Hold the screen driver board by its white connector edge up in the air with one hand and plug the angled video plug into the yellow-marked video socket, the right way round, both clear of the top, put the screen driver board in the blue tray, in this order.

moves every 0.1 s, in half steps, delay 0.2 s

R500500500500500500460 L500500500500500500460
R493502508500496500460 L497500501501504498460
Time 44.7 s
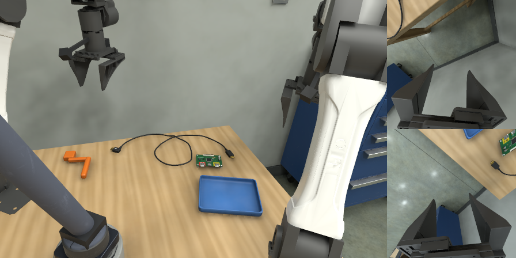C531 R570573384498600500406498533075 L433575432502600500405502532075

R479504520502488501462 L494498503504512493460
R454506542505472503500 L486496508509530489476
R422510570510454503500 L478496513515550483500
R393514587512440503500 L473492519520566477500
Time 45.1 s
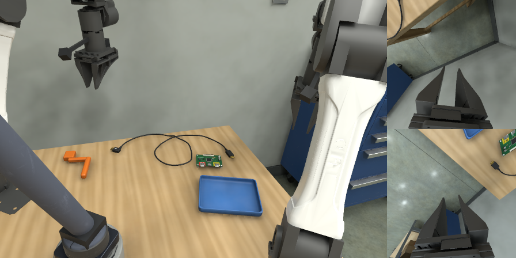C531 R570573384498600500405498532030 L432575432502600500406502534022

R374520591512434503500 L471484525527576474500
R363524582511432504500 L473480533534586474500
R357524576511432504500 L478482538539592474500
R355524568511432504500 L481484540540594475500
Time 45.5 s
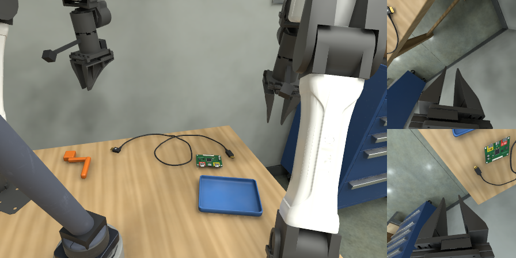C531 R555574394498600504400497506030 L428576433509600502417507556022

R352526561511434504500 L483484544544594477500
R348528549510434506500 L487482546546594481500
R344530540510434506500 L490480548550594483500
R342530527509434508500 L496478546550588486500
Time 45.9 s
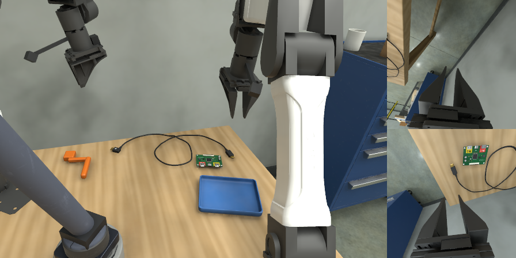C531 R533576403495600507404497474030 L423575436521597509445504583022

R343530519509436508500 L498478543547578488500
R342530509509438508500 L502480536540560491500
R341530501509438508500 L506482529530542492500
R342530492509438508500 L508484521523528493500
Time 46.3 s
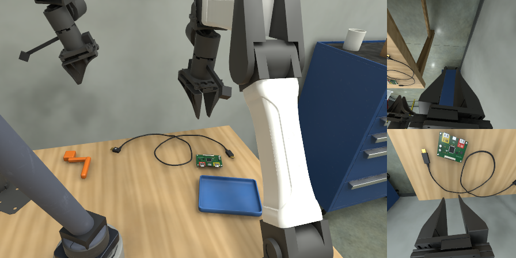C531 R511579405491599508416497445030 L421574440530594516478490597022

R343532486509440508500
R343532475509440508500
R342532465508440510500 L502486508
R343534456508440510500
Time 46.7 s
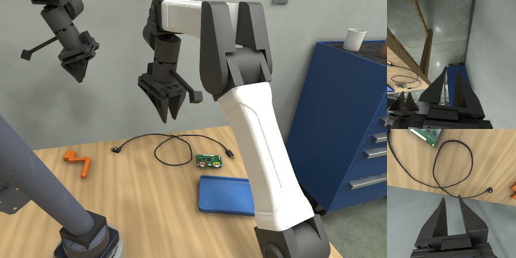C531 R489582402487599509435498424030 L422574442534592519491484598022

R347534452507442509500
R368544452505448508500
R396560455501458505500
R432560466501470503500
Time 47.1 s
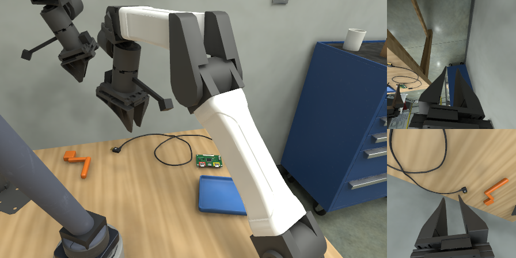C531 R467584394482598508459500409030 L422574442534592519492483598022

R457548482500480504500
R478538494501488503500
hold
hold
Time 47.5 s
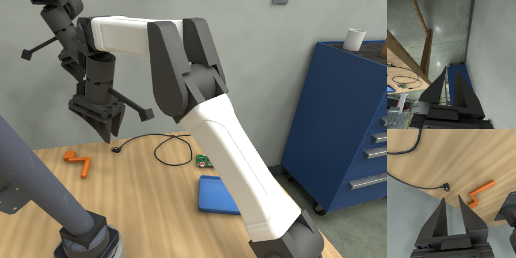C531 R457589389480598506473500404030 L422574442534592519492483598022

R491514504
hold
R492518509
R491526520500496504500
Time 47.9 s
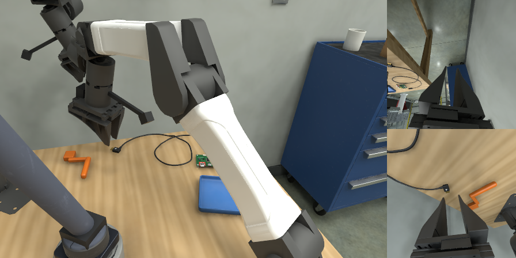C531 R456590389479598506474501403030 L422574442534592519492483598022

R491538527500494504500
R488550532500492504500
R494564529499492502500
R505574519494492499500
R507570511494494499500
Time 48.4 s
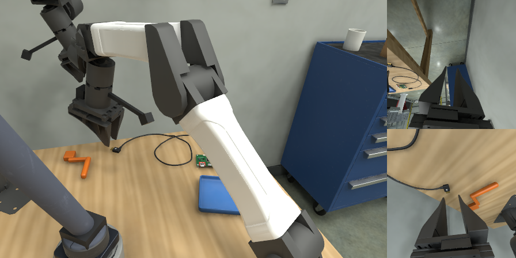C531 R456592390479598506475501403030 L422574442534592519492483598022

R507562504
R507556500
hold
R499536502496498500500
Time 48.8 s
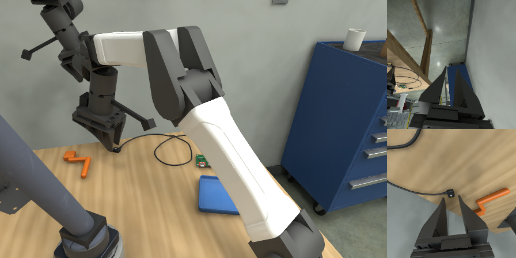C531 R457598392479598505477500403030 L422574442534592519492483598022

hold
hold
R501536503496498500470
hold
R500536500
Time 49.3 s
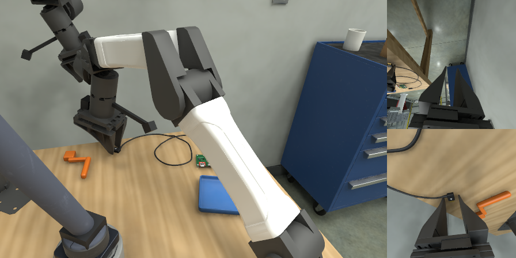C531 R457599392480598504478500403029 L422574442534592519492483598022

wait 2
R503526499
R505508496495498497500
R506488494492500498500
R505466491492504498500
R511444493491516499500
R522432490488532500500
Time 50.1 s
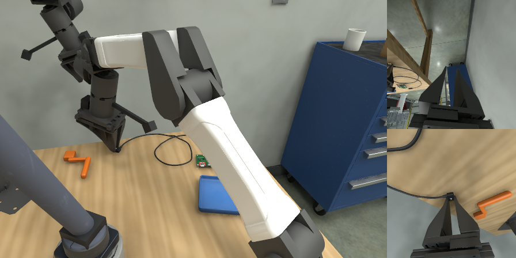C531 R457598392480598504478500402013 L422574442534592519492483598022

R538446483482550499500
R550466483478568498500
R556476480475582499500
R554470479474590501500
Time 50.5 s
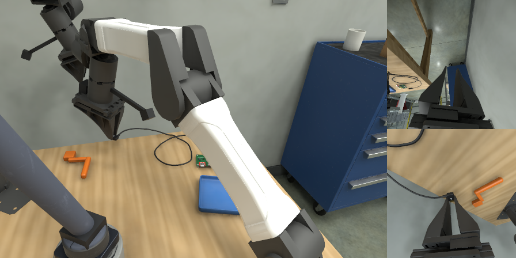C531 R457589393478597506470499405013 L422574442534592519492483598022

R552458475476596502500
R544442477478600506500
R539434477480600507500 L511486502510506494500
R537436477482598508500 L523488500513510494500
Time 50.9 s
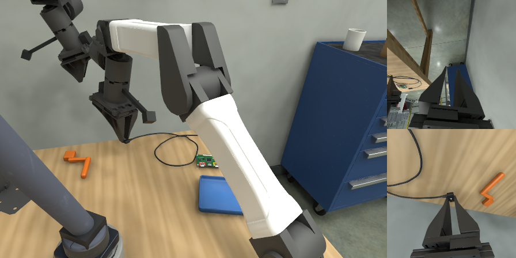C531 R466590391483598502438491422013 L422574442534592519492483598022

R534442478481598505500 L552484491521524492500
R531448479479598504500 L584478480531538486500
R528452484479598504500 L618470465541554482500
R528454484479598504500 L638464456549564476500
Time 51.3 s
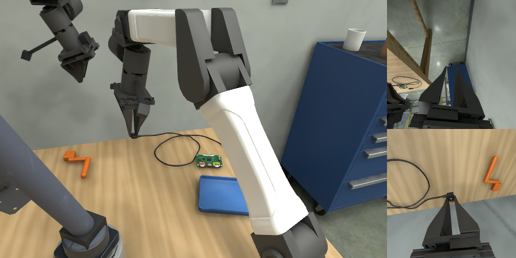C531 R472584389483598501411485456013 L423574442535592519493482598022

R530454485479598504500 L643460447554570472500
R531452486481600505500 L643458438558574469500
R530452488481600505500 L639458429560576466500
R528454491482598503500 L634456419558576465500
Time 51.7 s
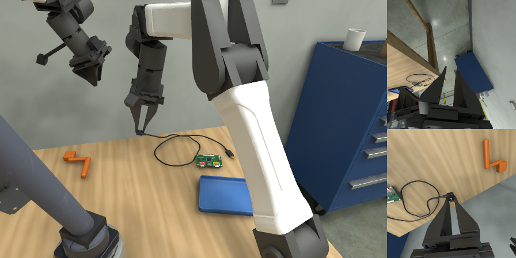C531 R477582388483599499401483498013 L439572433546586522517467593022

R526456499484598504500 L626454409557574462500
R528460500484598504500 L620452399558574460500
R531464499482600503500 L611454387558576457500
R534464501482602503500 L601456376557578455500
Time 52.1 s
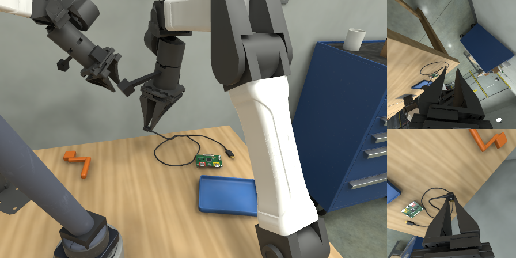C531 R482578386484599497410486541013 L456570419564574520540445573022

R534466506484602504500 L588460371555576454500
R534468506485598503500 L573462369554572453500
R531472507486590504500 L565466378550566455500
R525474508489578503500 L558472395543556458500
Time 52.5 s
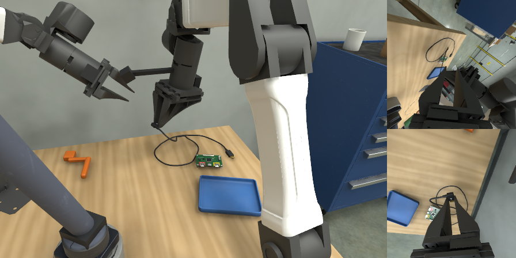C531 R488576385484599495436493576013 L469567401581558509550424542022

R517478507492560505500 L555486430533540468500
R509480508495542504500 L554506467518522481500
L548514494512508488500
R501484503 L543516507506502494500
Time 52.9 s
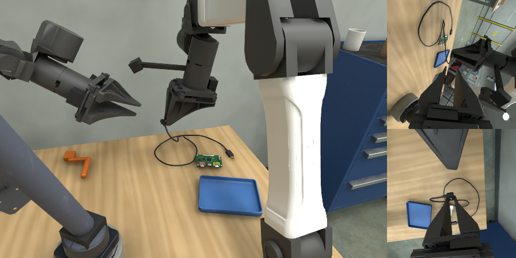C531 R493574386483598494467500595013 L477567384590544493545412514022

L529512510
hold
hold
hold
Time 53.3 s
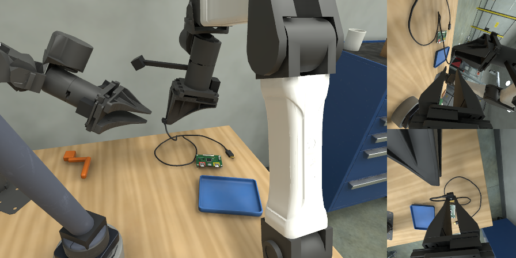C531 R493574386483598494476502597013 L483569382590542490543410510022

L505506503
L506516506498496499500
L508528510497492498500
L509536524493486496500
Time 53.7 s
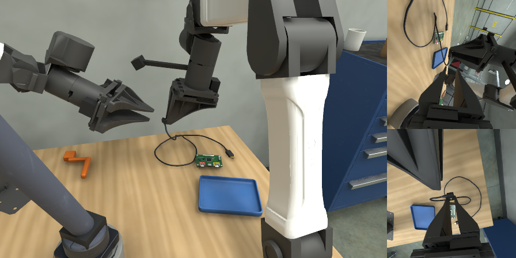C531 R493574386483598494477502597013 L484568383591540491541409508022

L510538534492482493500
L513528529
L517512519497488489500
L516498512
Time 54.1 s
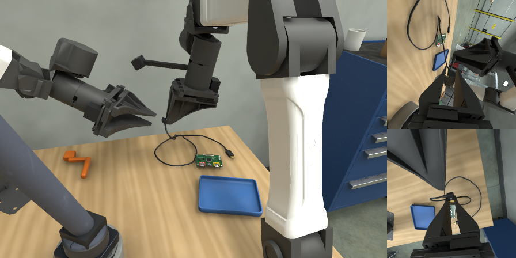C531 R493574386483598494477502597013 L485573384591541492541410512022

L511496509501494491500
L506498506
hold
R501486498
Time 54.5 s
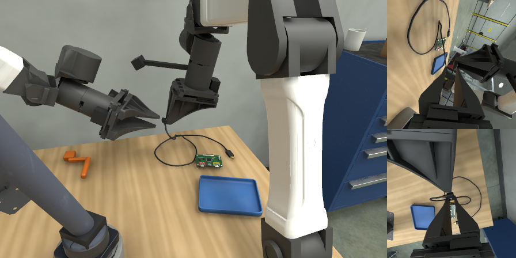C531 R493574386483598494477502597013 L487574386593537495538409514022

R500496500502504501500 L500504500503500499500
R499508502500502496500 L500500500
R499510502501502494500 L500498500507502500500
R499512502501502491500
R501514503502502489500 L500496500510502499500
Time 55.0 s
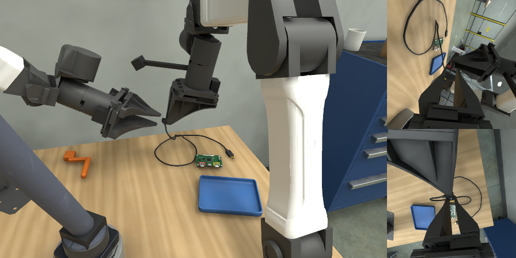C531 R493574386483598494477502597013 L487573386593536495536408514022

R499514502502502489500 L500496500510504499500
hold
hold
L500498500507502500500
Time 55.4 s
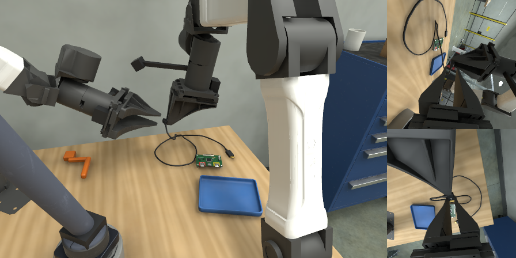C531 R493575386485599494477502597013 L487573386593536495536408512022

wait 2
L503498502505500499500
L510496503505500496500
L520490502501504494500
L531484499499506490500
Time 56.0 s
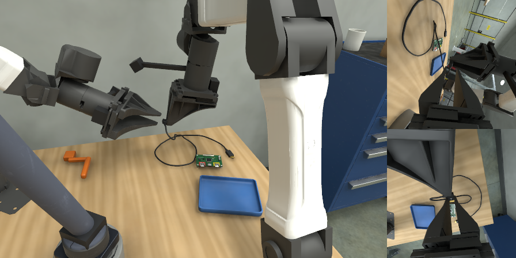C531 R493575386487599495478502597013 L487572386593536495536407510022

L533484499
L536478498498506487500
L536472498
hold
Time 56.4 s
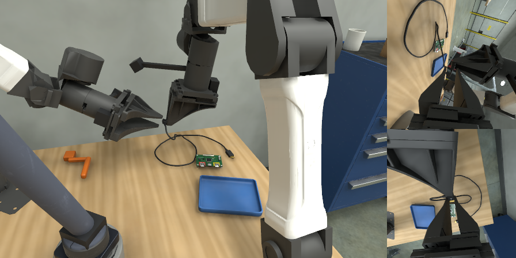C531 R493575386487599495478502597013 L489574387593537494537408511022

L526470499500506488500
hold
hold
hold
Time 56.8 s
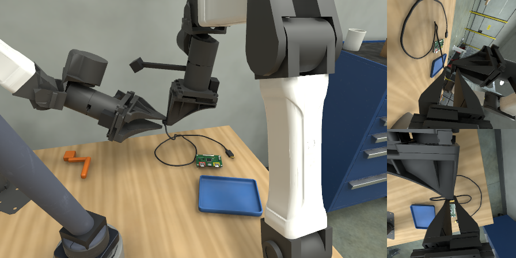C531 R493575386487599495478502597013 L490575387593535494536407511022

R497508501498500499500 L513480498504504493500
R495506501499500502500 L507484500505502496500
R491504499498500503500 L506484501508502495500
R489504498 L506484501510504494500
R489504498497500505500
L507484500
hold
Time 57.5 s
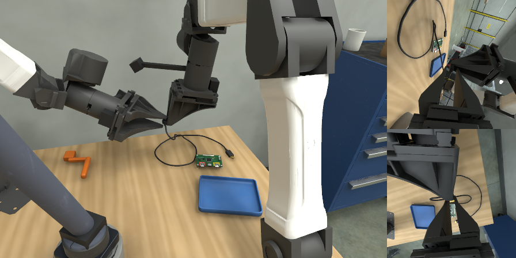C531 R493575386486599494478502597013 L491574387593535493535407510022

R491504499
L507484500506502494477
hold
hold
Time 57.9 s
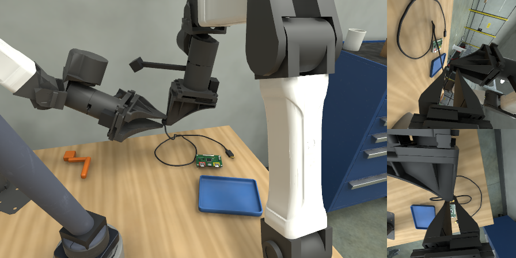C531 R492575386486599494478502597013 L491574387593535493535407509022

L507484500506502494500
R491504499498500503515
hold
hold
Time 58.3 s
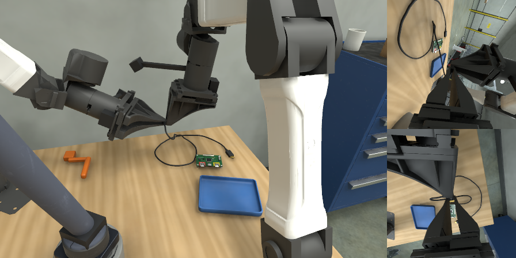C531 R492575386486599494478503597013 L491574387593535493536407509007

hold
R496502500499500502540 L505484499
R504496500499500502540 L499490497504502498500
R518488501499498502525 L490494497503502499500
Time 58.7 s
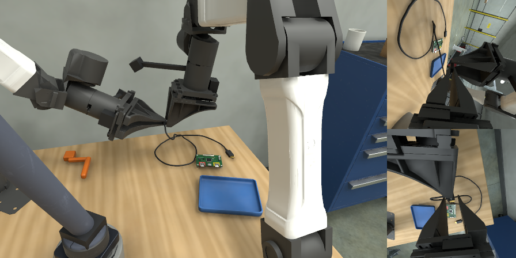C531 R492575386486599494478503597028 L491574387593535493536407509007

R541486506500496500500 L479492492
R562488509500488496500 L467486492
R573500510500472496500 L456472492
R569514506500454493500 L444464497500504500500
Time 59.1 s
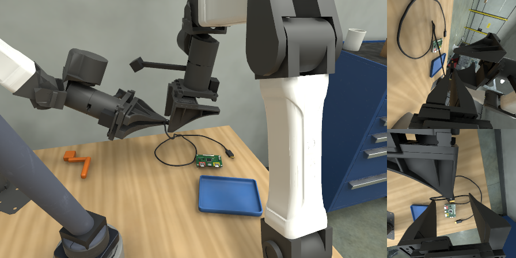C531 R494575386486599494477503597075 L491573387594535493535407509007

R556524500501434494500 L437462497
R545534494501418491500 L434464494497506505500
R545540491501408491500 L440472488
R548536494501402491500 L452476483
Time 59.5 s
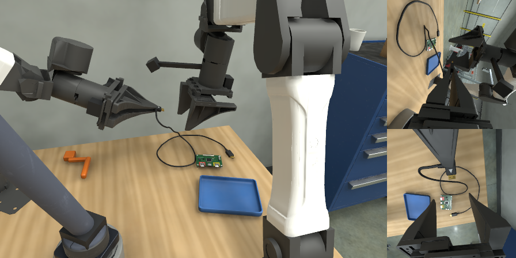C531 R502574388488599494466501594075 L484565389595530496530405506007

R553532497501398494500 L471480483
R556530500501396494500 L484488484
R559532502499398495500
R560532505497400494500
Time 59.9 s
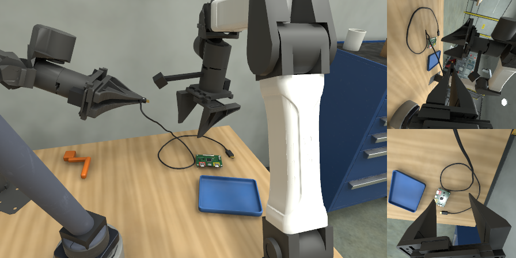C531 R507579387493599491432501573075 L477561389595532496532405507007

R562532509494400494500
R563534512491402495500
R558540511487414495500
R550546509483428497500
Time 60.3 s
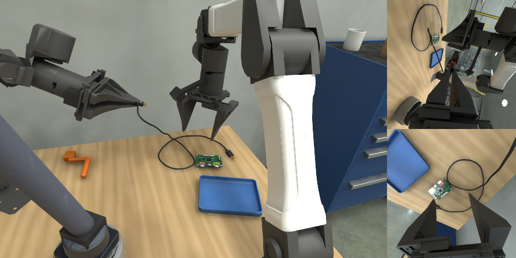C531 R512583388498600491407502537075 L476563387594534494535407509007

R537548504479448499500
R524544498478468501500
R518532497
hold
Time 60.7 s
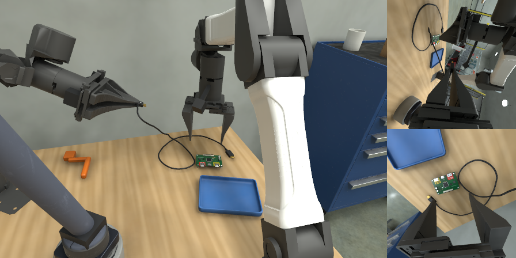C531 R517589390503599486400503503075 L475563387594535493535407509007

hold
hold
R506510501490496501500
R505518503486496504500
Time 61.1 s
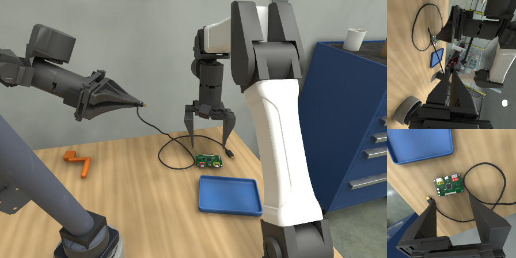C531 R519592389504598481400503495075 L475563387594535493535407509007

R508528507484496504500
R509540505483496506500
R507550504
R505556503490496506500
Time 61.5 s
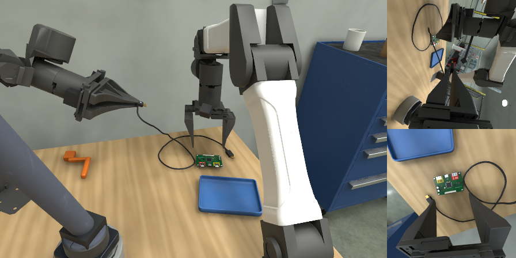C531 R519593391503598480400502494075 L475563387594535493535407509007

R502550504
R499540506
R499534506500500504500
R501530503
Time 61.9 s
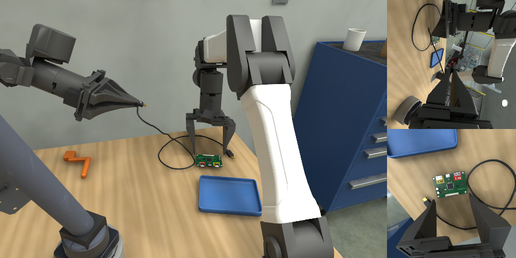C531 R520598391503597475400501492075 L475563387594535493535407509007

hold
hold
R501518487492502502500
R501510475487502499500
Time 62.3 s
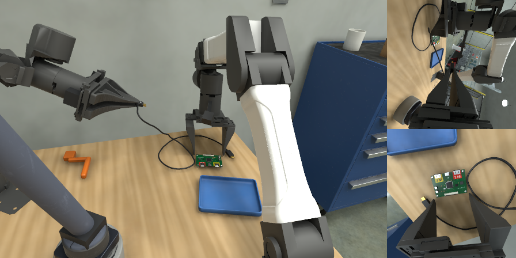C531 R520599391502597476400500492075 L475563387594535493535407509006

R502508469484504500500
R501506463480504498500
R501506459478506498500
R501504452475506499500
R501504447473506498500
R500502449473506498500
R500504461
R499504469
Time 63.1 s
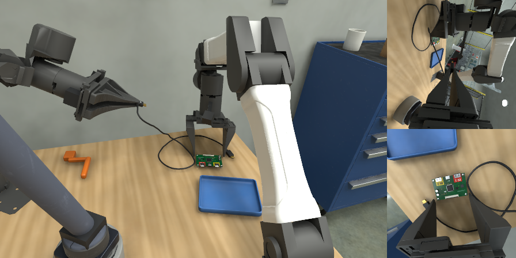C531 R520599389502596472400500493075 L475563387594535494535407509006

hold
hold
R499508478487504499460
R499508478488504500460
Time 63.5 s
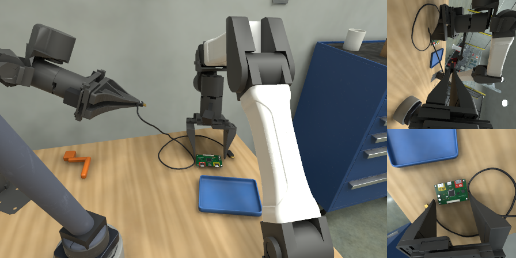C531 R520598387503595468400501494075 L475563387594535494535407509006

R499508478488504500460
R499508478488504500490
R497506482490504501490
R494498494498504503490
R491486507509506505500
R489470510515514506500
R487452511520524509500
R479442508518546513500
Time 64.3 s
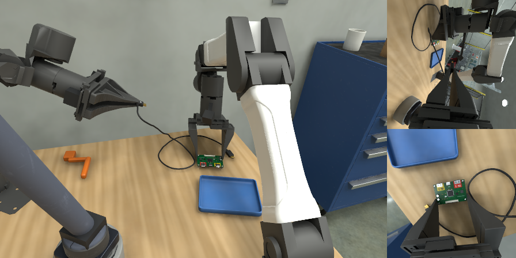C531 R520598386502595468400500494064 L475563387594535494535407509006

R471438506516568516500
R466444506509588519500
R464456502499598521500 L502480497
R459460506494602522500 L510478494503506495500
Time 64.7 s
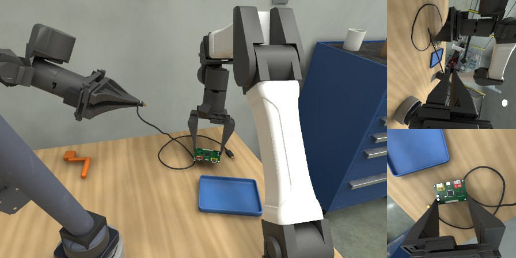C531 R518593386494596474401497511064 L475563387594535494535407509006

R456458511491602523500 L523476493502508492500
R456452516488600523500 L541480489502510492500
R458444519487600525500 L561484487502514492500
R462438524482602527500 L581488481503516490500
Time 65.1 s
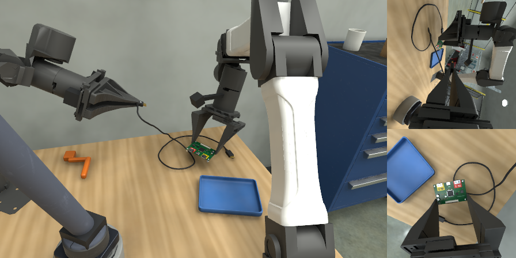C531 R515589385477594475415493552064 L476563387594535493535407509006

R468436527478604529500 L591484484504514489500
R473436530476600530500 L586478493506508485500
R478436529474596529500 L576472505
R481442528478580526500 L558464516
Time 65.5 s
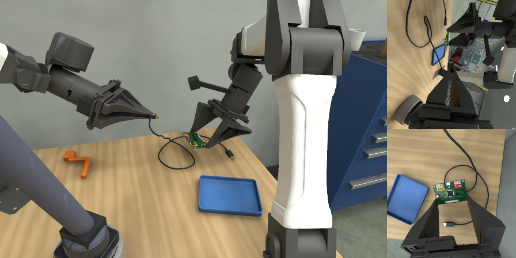C531 R511584385458589480447494584064 L485568381591537482538408508006

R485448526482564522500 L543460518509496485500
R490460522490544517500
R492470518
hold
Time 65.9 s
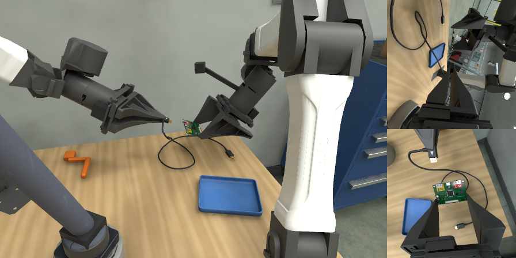C531 R510579387445582487479502598064 L491569381592535481536407506006

hold
L515476509
L515478509
R500482504 L512492507498496499500
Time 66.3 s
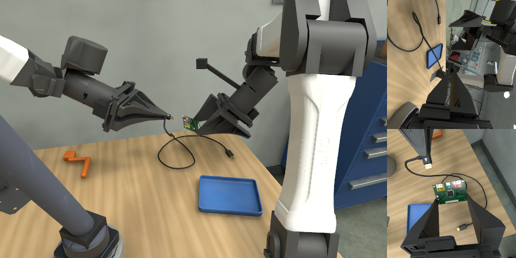C531 R509578389442580488486505599064 L492567382592533481535406505006

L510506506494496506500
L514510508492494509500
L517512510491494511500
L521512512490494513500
